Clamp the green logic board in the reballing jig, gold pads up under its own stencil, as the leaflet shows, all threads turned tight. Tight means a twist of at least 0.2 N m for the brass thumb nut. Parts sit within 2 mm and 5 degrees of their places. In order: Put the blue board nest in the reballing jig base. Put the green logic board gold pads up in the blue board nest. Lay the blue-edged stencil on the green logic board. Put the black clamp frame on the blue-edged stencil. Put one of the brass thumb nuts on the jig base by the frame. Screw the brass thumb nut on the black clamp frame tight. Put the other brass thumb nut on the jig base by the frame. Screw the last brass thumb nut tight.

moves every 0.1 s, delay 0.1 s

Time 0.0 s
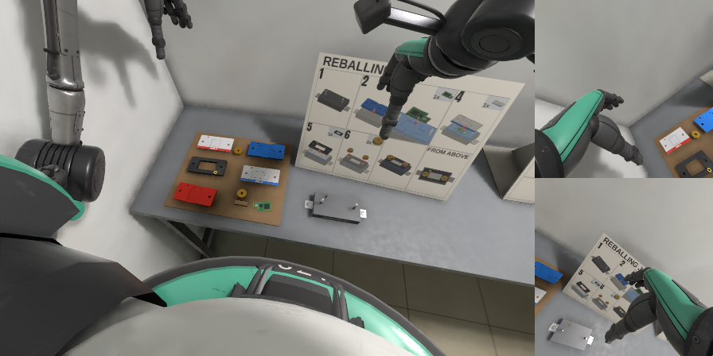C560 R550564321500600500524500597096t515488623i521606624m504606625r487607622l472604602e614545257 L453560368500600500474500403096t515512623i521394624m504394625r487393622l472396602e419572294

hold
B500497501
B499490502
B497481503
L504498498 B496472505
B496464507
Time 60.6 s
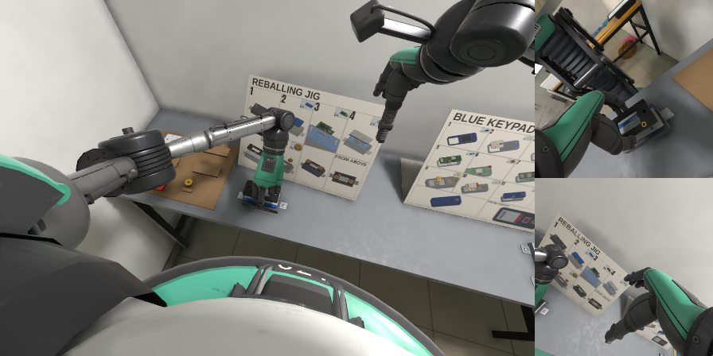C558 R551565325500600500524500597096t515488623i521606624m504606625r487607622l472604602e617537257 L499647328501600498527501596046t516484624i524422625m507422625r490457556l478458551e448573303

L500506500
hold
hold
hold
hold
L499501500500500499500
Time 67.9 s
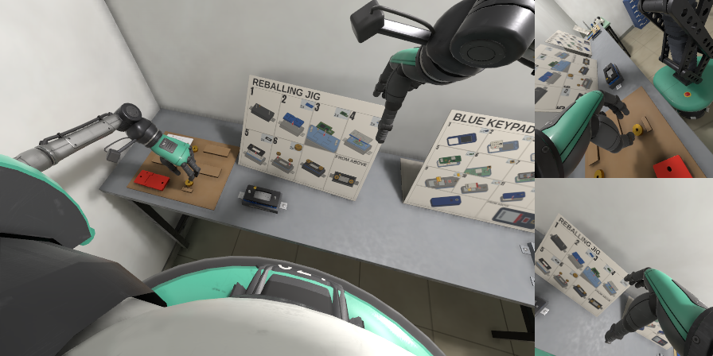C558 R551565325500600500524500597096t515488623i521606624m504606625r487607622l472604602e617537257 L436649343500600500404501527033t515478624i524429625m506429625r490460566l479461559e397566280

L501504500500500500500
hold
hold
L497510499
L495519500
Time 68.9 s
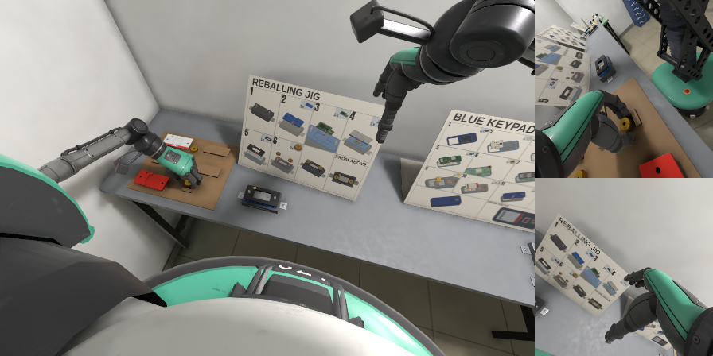C558 R551565325500600500524500597096t515488623i521606624m504606625r487607622l472604602e617537257 L434659343500600500404500527034t515478624i524429625m506429625r490460566l479461559e402570282

hold
Lt500496500i500505500m500505500
L500500500
Lt500496500i500505500m500505500
Lt500497500i500505500m500505500
Lt500497500i500504500m500505500
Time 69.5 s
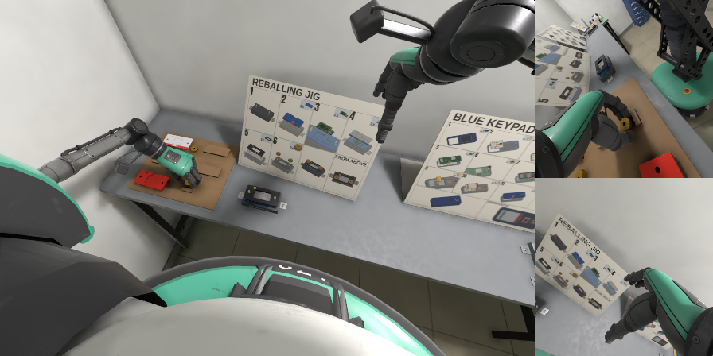C558 R551565325500600500524500597096t515488623i521606624m504606625r487607622l472604602e617537257 L434659343500600500404500527024t515473624i524435625m506434626r490460566l479461559e402570282

Lt500497500
Lt500499500m500501499
Lt501488497i499505498m500507497r500500499l500500499
Lt502477492i498511496m499512494r500500497l500500497
Lt503472489i498513495m499515493
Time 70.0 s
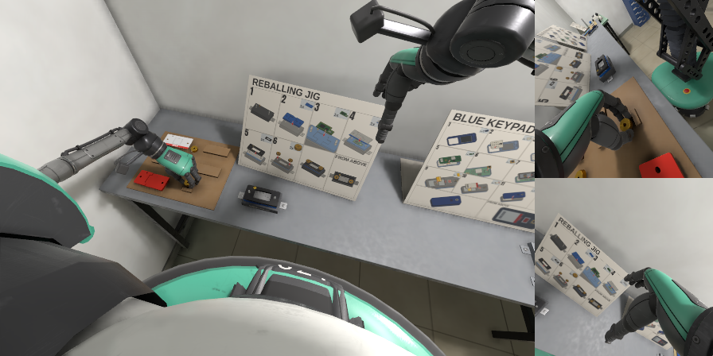C558 R551565325500600500524500597096t515488623i521606624m504606625r487607622l472604602e617537257 L434659343500600500404500527017t515470624i523439624m506437625r490460565l479461558e402570282

L500492500t502481493i499508497m499512495r500500497
L500477500t501482494i499508497r500500497l501500498
L503465499500495500500t501483495i499508498l501499498
L511459497500487500500t500483495i499507498r500500497l501499498
L521466494500477500500t500481494i498508498m500513495r500500497l500500498e472474482
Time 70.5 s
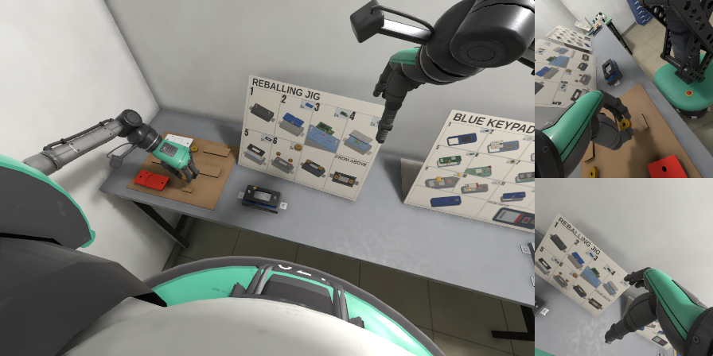C558 R551565325500600500524500597096t515488623i521606624m504606625r487607622l472604602e617537257 L436646342500600500402500518015t516469624i524441624m505437625r490460561l479460555e394564278

L531481492500466500500t500480493m500514495l500500498
L534493492500462500500t501481494m500513495r500499497l500500498
L531497494500465500500t501484495i499506498m501511496l500499498
L527498495500469500500t500486496i500505498m501510496
L525499495501471500500t500489497i500503499m501509497r499499499
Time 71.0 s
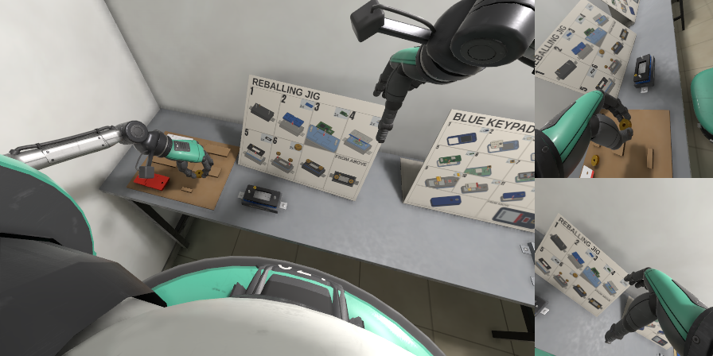C558 R551565325500600500524500597096t515488623i521606624m504606625r487607622l472604602e617537257 L452640339499600499409499458015t515470624i523441625m506437626r490459557l479459552e385554271

L525500495501472499500t500490497m500508497l500499499e501511490
L526499495501472499500t500492498i499501500m500507497r500499499e506525484
L528500494501469500500t500493498i499501500m500506497r500498499e514539479
L532500494501464500500e528554473
L534501493501459500500t500493499e543563470
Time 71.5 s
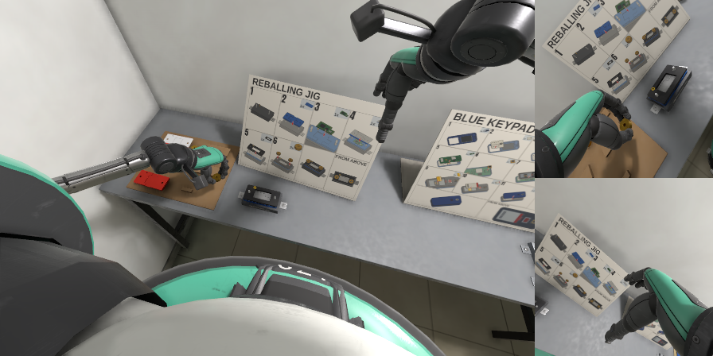C558 R551565325500600500524500597096t515488623i521606624m504606625r487607622l472604602e617537257 L468640335501600500445500416017t514471624i523440625m507437626r490457556l478458551e392570262

L535501493501457501500t501492498m499508497
L535501493501458501500t501491498i500502499
L533502493500463501500
L527504494500470501500
L520507495500479501500
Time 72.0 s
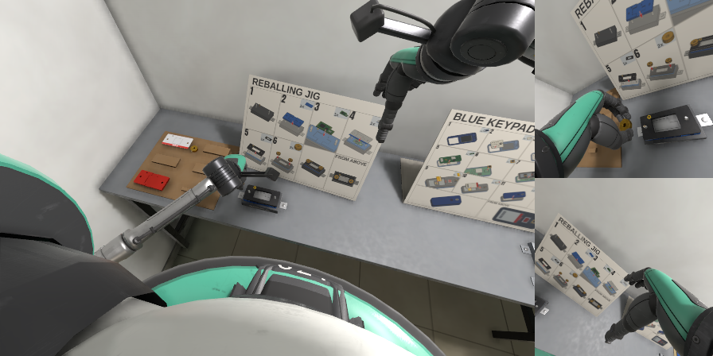C558 R551565325500600500524500597096t515488623i521606624m504606625r487607622l472604602e617537257 L485640332500600501512501401017t515471624i524441625m506437625r490457556l478458551e422595252

L513508496500487501500t500490497
L506505498500494500500t500491498m500507498
Lt500493498i499501500m500506498
Lt500493498
hold
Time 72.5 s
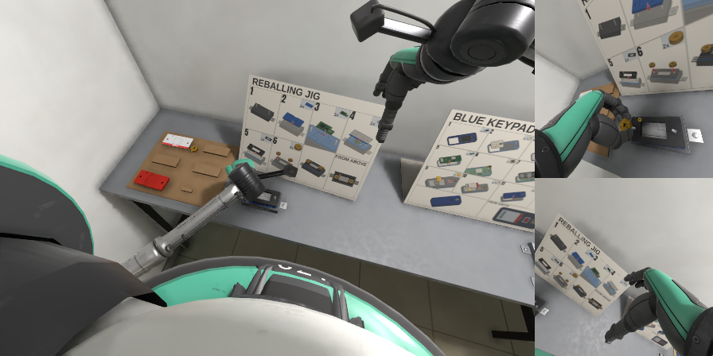C558 R551565325500600500524500597096t515488623i521606624m504606625r487607622l472604602e617537257 L488642331500600501524501403017t515471624i523440625m506437626r490457556l478458551e429597252

hold
hold
L499500500
Lt500494499r500500501l500501501
hold
hold
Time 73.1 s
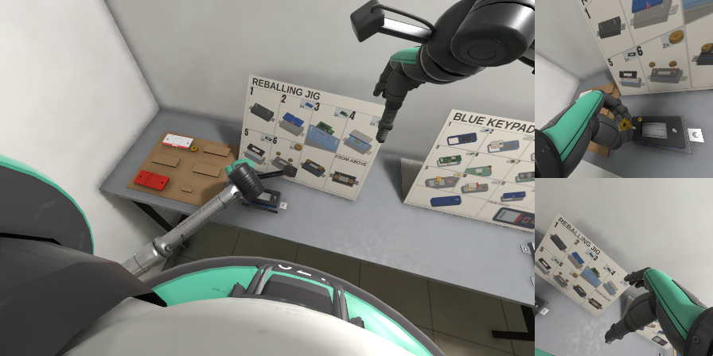C558 R551565325500600500524500597096t515488623i521606624m504606625r487607622l472604602e617537257 L488643331500600501524501403017t515471624i523440625m506437626r490457556l478459551e428597252

L502506499
L503511499i500501500
L501510499m500505498r500501501l501500501
L499507500
L498506501t500495499
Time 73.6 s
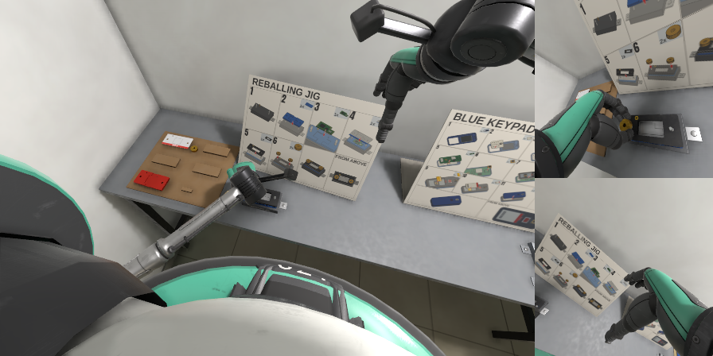C558 R551565325500600500524500597096t515488623i521606624m504606625r487607622l472604602e617537257 L489646331500600501524501403017t515471624i523440625m506437626r490458557l478459552e429597251

L498506501i500500499r500500501l500500501
L498503501t500496499m500504499
L499501500r500500502l500501502
Lt499493498i500501500m500505498
Lt499490497i499503500m500506497r499500500l501500500
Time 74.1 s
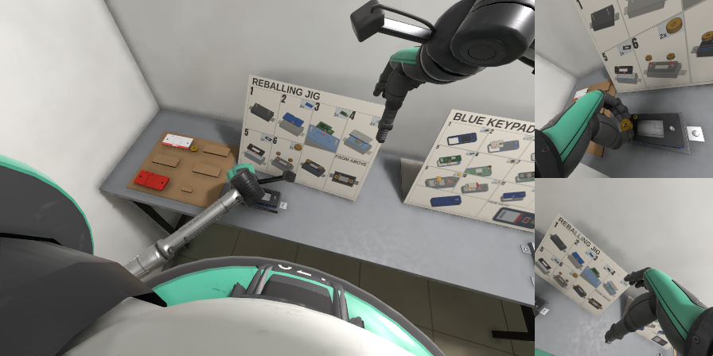C558 R551565325500600500524500597096t515488623i521606624m504606625r487607622l472604602e617537257 L488649331500600501524501403018t516471624i524440625m506438626r490458560l478460554e429597251

Lr500500498l501499498
L500500500
L500501500r500499497l500499498
L500502500t499492498m500505498
L500503499i500502499
Lt499490498m500506498
Lt499489497i500503499l500500499
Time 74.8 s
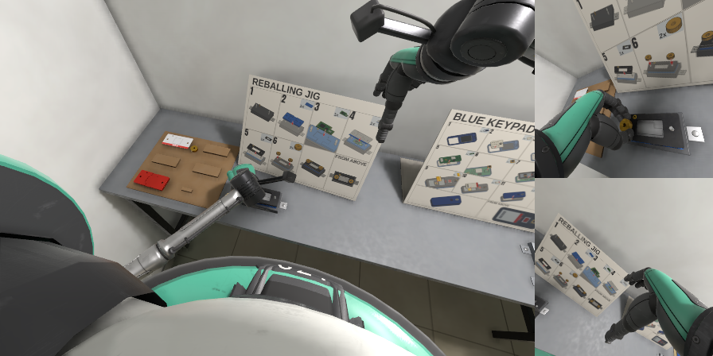C558 R551565325500600500524500597096t515488623i521606624m504606625r487607622l472604602e617537257 L488649331500600501524501403017t515471624i523440625m506438625r490457556l478458552e429597251

Lt499487496i499504499m500508497
L500502500t499486496
L500502500499501500500t499484495i499506498m500510496
L500502500499509500500t501474491i499510497m499514494l501500501
L500502499500521501500t502470488i498512495m499516492e475491508
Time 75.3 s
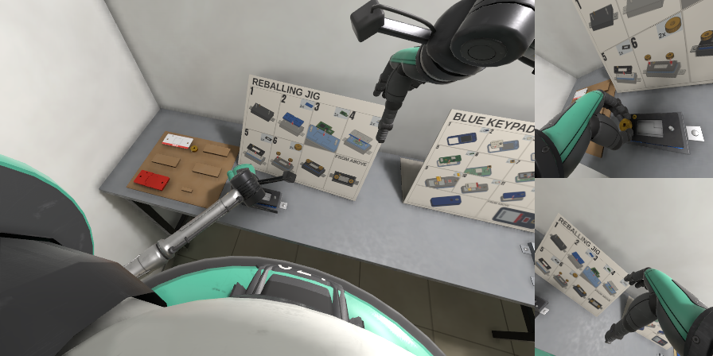C558 R551565325500600500524500597096t515488623i521606624m504606625r487607622l472604602e617537257 L488649331500600500519500402015t514470624i523441625m507438625r490457556l478459551e428597252

L500502499500538501500i498511496m499516493
L499502499499552500500
L499502499499557500500t502472489i498509497l500500499e446461538
L499502499499557500500t501475491i499508498m499515494
L498502500498552499500t501477492i499506498m499513495
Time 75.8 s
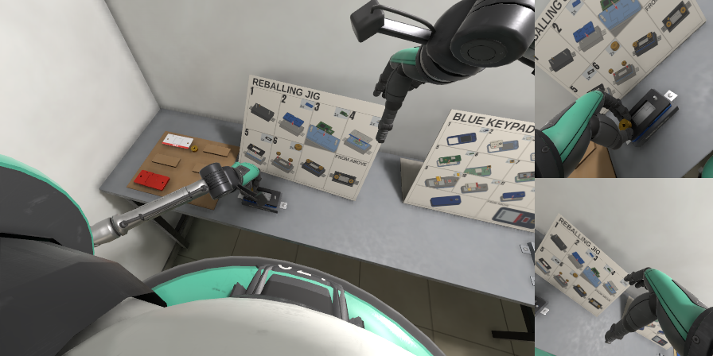C558 R551565325500600500524500597096t515488623i521606624m504606625r487607622l472604602e617537258 L489649330499600501435500424014t515470624i523443624m506438625r490457556l478459551e404581268

L498502500498546499500t501479493i499505498m499512495
L498502500499543499500t500482494i499502499m500510496
L497501500499542500500t499484495i499502499m500509497
L498501501499541500500t498485495
L499501501498544499500t498483495i499505499m500511496
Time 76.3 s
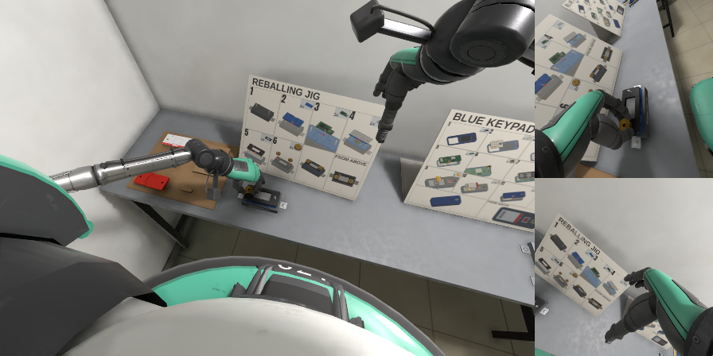C558 R551565325500600500524500597096t515488623i521606624m504606625r487607622l472604602e617537258 L488649330499600501400499494015t516470624i524442625m506438625r490457556l478459551e402569285

L498500501498551499500t498481494i499506498m500512495
L499500501499557499500t499479493i498507498m500513495
L499500501499559500500t499480493
L499500502499559501500t498481493i499505498m499512495
L500500502499559501500t498482494m499511496e550494529
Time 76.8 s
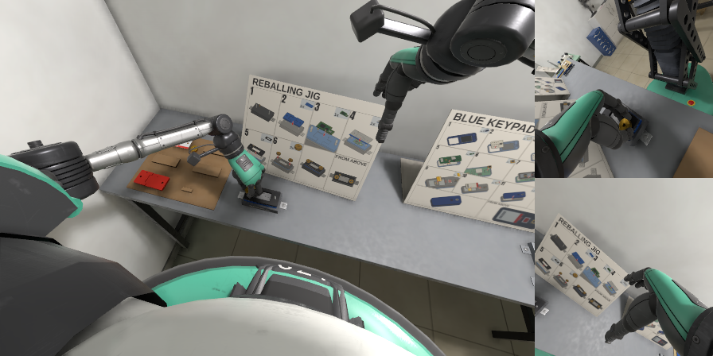C558 R551565325500600500524500597096t515488623i521606624m504606625r487607622l472604602e617537257 L487650330501600500443500582014t516469624i523442625m507438626r490457556l478459551e422571298

L500499502499560501500
L501499502499560501500e544489520
L501499502500559501500m500512495
L501499502500559501500
L502499502500556502500
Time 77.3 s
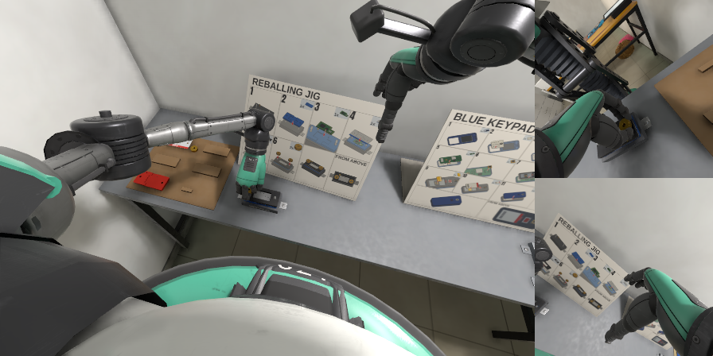C558 R551565325500600500524500597096t515488623i521606624m504606625r487607622l472604602e617537257 L486650331501600500547500588014t515469624i524442625m506437626r490457556l478459551e442566307

L502499502500544502500e514492506
L501499501500530501500
L501499501500516500500
hold
Lt499485495i499503499m499512495
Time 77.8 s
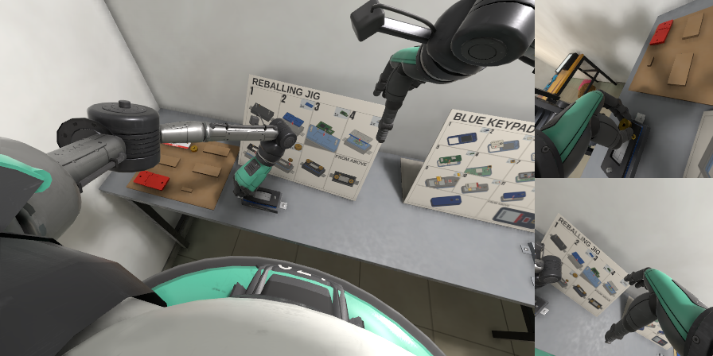C558 R551565325500600500524500597096t515488623i521606624m504606625r487607622l472604602e617537257 L487650331500600500583500556014t515469624i524442625m507437626r490457556l478459551e445564309

Lt500483495i498504499m499513495
L500498500t500482494
L500496500i499505498
L500495500t500483494e500494503
L500495500e500494503
Lt500484495i499503499e500496502
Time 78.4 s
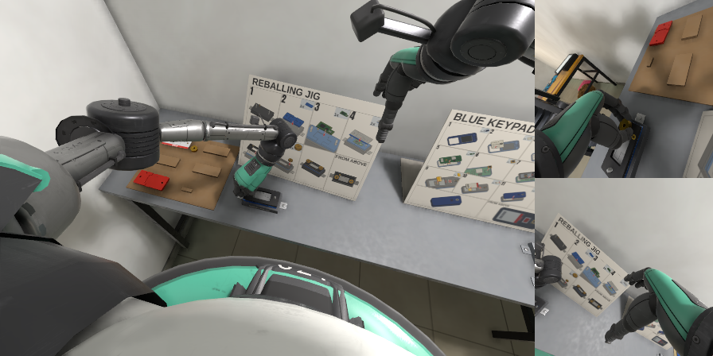C558 R551565325500600500524500597096t515488623i521606624m504606625r487607622l472604602e617537257 L487649331500600500583500556014t515469624i524443624m506437627r490457556l478459551e445563309

hold
hold
L501497499500499500500t500490497i499502499m500509496
L501498499500497500500t500498499i500501499m500502499
L502499498500489500500t500501500i500499500m500499500
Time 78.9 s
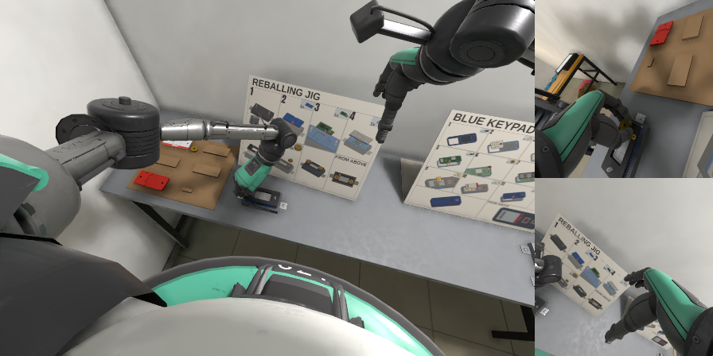C558 R551565325500600500524500597096t515488623i521606624m504606625r487607622l472604602e617537257 L487649331500600500582500558015t515469624i524442624m506436627r490457556l478459551e445563310

L504500498500479500500t500502500i500499500m500499500
L503501498500465499500t500502500i500498500m500499500
L502501498500452499500t500503500i500498500m500499499
L501501499500447499500t500507500i500493499m500494498r500501502l500501501
L500501499500446499500t500506500i499491500m500493498r500502504l501502505e471506493
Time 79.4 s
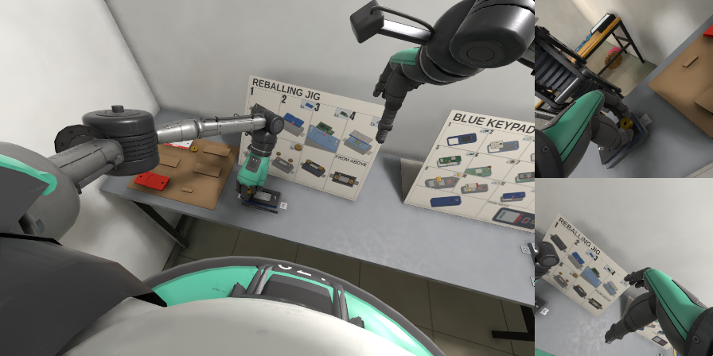C558 R551565325500600500524500597096t515488623i521606624m504606625r487607622l472604602e617537257 L488650331500600500525500597024t515473624i525436625m506432626r490457556l478459551e441566307

L499501499501446499500i499491500m500496499r500501503l500501504
L498501500501446499500i499496501r500501506l500501503
L498500500500446499500i499500500m500502500l500501504
L498500499500446499500i500502500r500501505l501501504e454501478
L498501498501446500500r500500502l501500504
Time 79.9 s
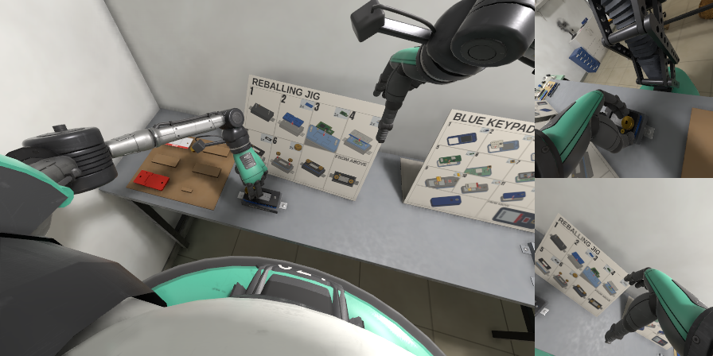C558 R551565325500600500524500597096t515488623i521606624m504606625r487607622l472604602e617537257 L487649331500600499430500572033t515477624i523429625m506429625r490459564l478461557e419569299

L499501498501446500500r500500502
L499501498501449499500
L499501499501452499500
L499501499502456500500
L500501498502460500500
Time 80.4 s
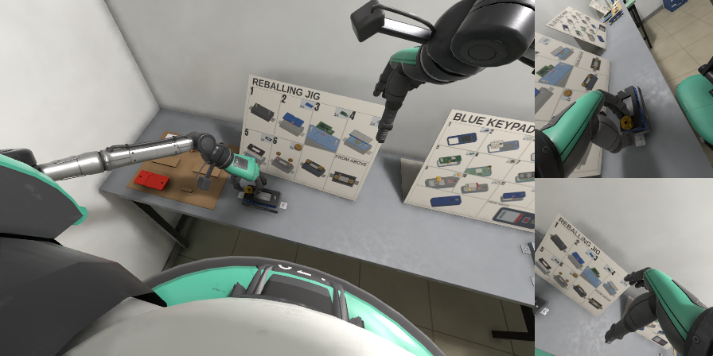C558 R551565325500600500524500597096t515488623i521606624m504606625r487607622l472604602e617537257 L487650331499600500401499486033t515477624i524430625m506429625r490459566l479461560e401566287

L501500498501463500500
L501500498501463500500e495516475
L501500499502462500500
L500500499502459500500
L500500499502454500500
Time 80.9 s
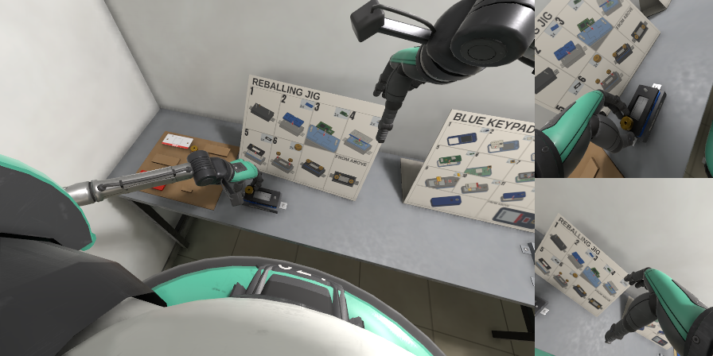C558 R551565325500600500524500597096t515488623i521606624m504606625r487607622l472604602e617537257 L487649330501600499434500425033t515477624i524430625m506429625r490459566l479461560e400574274

L501500499502448501500
L501500499502445501500
L501500499501445501500
L501500499501445502500
L502499498501447502500e560523491
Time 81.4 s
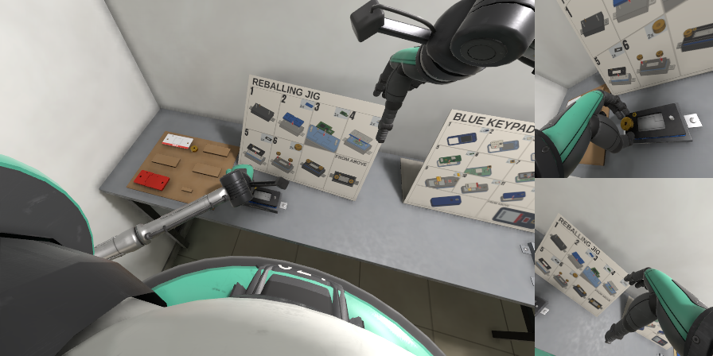C558 R551565325500600500524500597096t515488623i521606624m504606625r487607622l472604602e617537257 L487650331501600500528499404033t515477624i524430625m506429625r490459566l479461560e423594258

L502499498501457502500
L502499499500469502500
L501499499500483501500
hold
hold
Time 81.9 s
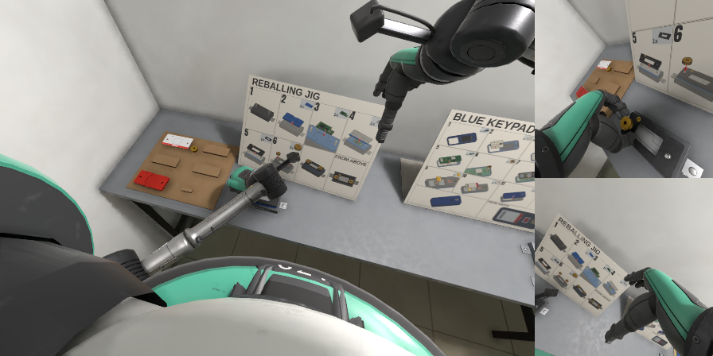C558 R551565325500600500524500597096t515488623i521606624m504606625r487607622l472604602e617537257 L487649330500600500570500429033t515477624i524430625m506429625r490459566l479461560e439598258

hold
Lt500499500i500502500m500502500
Lt500493500i500508500m500508500
Lt501497500i500502500m500502500
Lt501490498i499504499m500504498r500500499l500500499
Lt502478493i498510497m500509496r500500497l500500497
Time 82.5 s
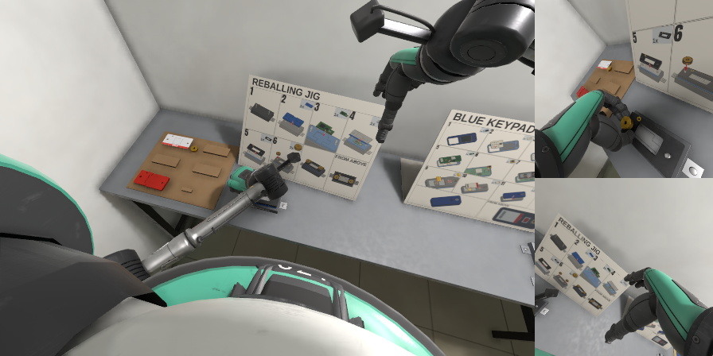C558 R551565325500600500524500597096t515488623i521606624m504606625r487607622l472604602e617537257 L488649330500600500570500428024t515473624i524434625m506434625r490459566l479461560e439598258

Lt504466486i498517494m500517493l501500497
Lt504468486i498518494m500516494r500500497
Lt505468486i498518494r500500497l501499498
L501499500500501500500t504475490i498514495m499512495l501500498
L501500501500509500500t503478492i498512496m499510496r500500497l500500498
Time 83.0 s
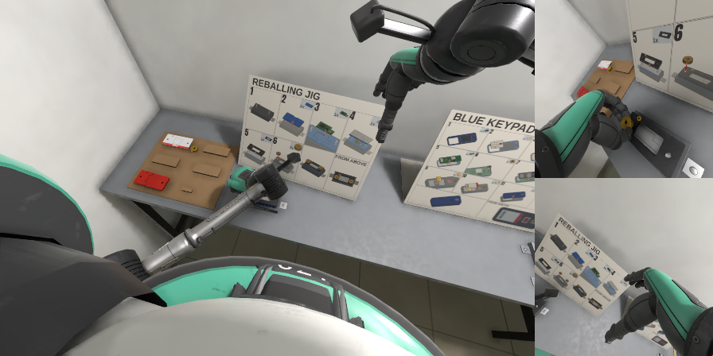C558 R551565325500600500524500597096t515488623i521606624m504606625r487607622l472604602e617537257 L488649330500600500570501428015t515467623i524436625m507437624r490459562l479460556e439598258

L500500501500521500500t504475489i497514495m499512495r500500497l500500498
L500500501500536500500t505471487i497516494m499514494l500500498
L499500502499548500500t505468485i497518494m499515493r500499497l500499498e445483508
L499500502499554500500t504471487i498516494m499513494l500499498
L500500502500555500500t505467485i497518494m500514494e444467520
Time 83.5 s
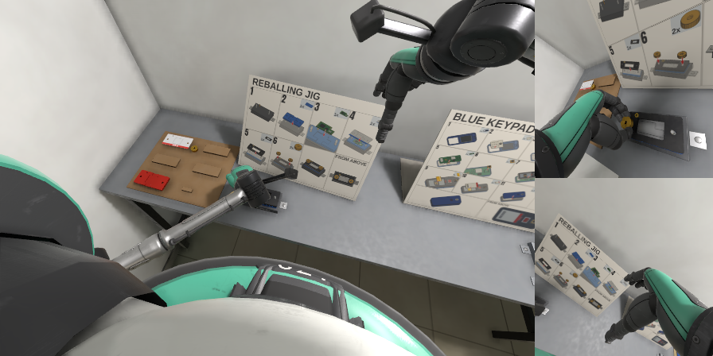C558 R551565325500600500524500597096t515488623i521606624m504606625r487607622l472604602e617537258 L487649331499600500517500401015t516468623i524437625m506439624r490459558l479460552e417591261

L500501501500555500500t504467485i497517494m500513494r499499499l500499499
L500501501499555500500t504468485
L500501501498551500500t504469486i498516494m499512494r500499499
L500501500498546499500t503471487i498515494m499511495r500499499
L500501500499542499500
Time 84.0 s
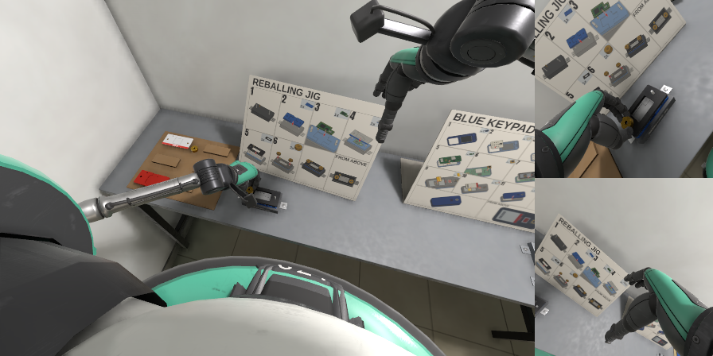C558 R551565325500600500524500597096t515488623i521606624m504606625r487607622l472604602e617537257 L487649330499600500427499431015t516468623i523436625m506439624r490458556l478459551e399572277

L500501500499539499500t503472488i498515495e500473533
L500500500499536499500t503471487
L500500500499537500500t503470486i498516494
L500500500499540500500
L501500500498544499500t502474489i498515495m500510496
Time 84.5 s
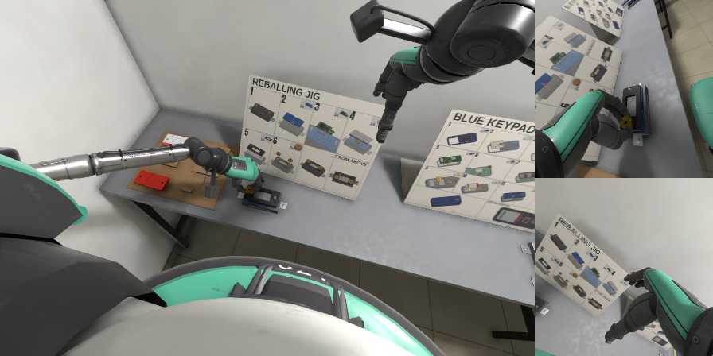C558 R551565325500600500524500597096t515488623i521606624m504606625r487607622l472604602e617537257 L487649331499600501400500496015t516467623i523436625m505439624r490457556l478459551e403564290

L501499500499548500500t503471487i498517494m500512495r500499500
L501499500500552500500
L501499500499555500500
L501499500499555501500e547499526
L501499500500554501500
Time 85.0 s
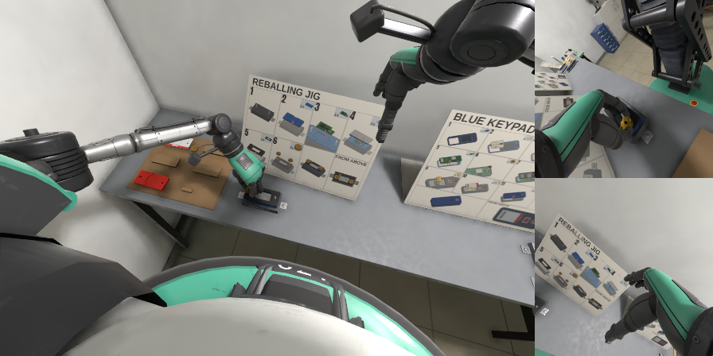C558 R551565325500600500524500597096t515488623i521606624m504606625r487607622l472604602e617537257 L487650331501600500438501578015t516467623i522436625m505439624r490457556l478459551e423567302

L501499500500554501500
L501498500500555501500t501471487m501511495e542490517
L500498500500555501500
L500498500501555501500
L500498501501553502500t500474489i499515495m500510495
